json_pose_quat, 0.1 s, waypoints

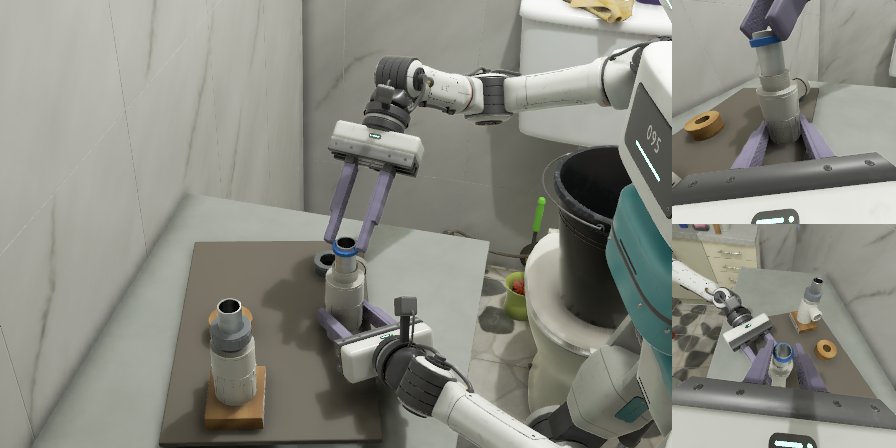R 540 -10 168, 29 71 -65, 92 -38 0, 37. L 541 -9 27, 40 -86 -31, -91 -41 0, 54. Base. Camera 558 913 852, 0 -81 -58, -100 -1 2
{"right": {"position": [0.540, -0.010, 0.168], "rotation": [0.234, -0.754, -0.504, -0.350], "gripper": 0.037}, "left": {"position": [0.541, -0.009, 0.027], "rotation": [0.317, 0.680, -0.438, 0.495], "gripper": 0.054}, "base": [0.000, 0.000, 0.000]}

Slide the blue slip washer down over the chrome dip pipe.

{"right": {"position": [0.541, -0.010, 0.154], "rotation": [0.273, -0.684, -0.603, -0.308], "gripper": 0.027}, "left": {"rotation": [0.315, 0.682, -0.442, 0.490], "gripper": 0.044}, "base": [0.001, 0.000, 0.001]}
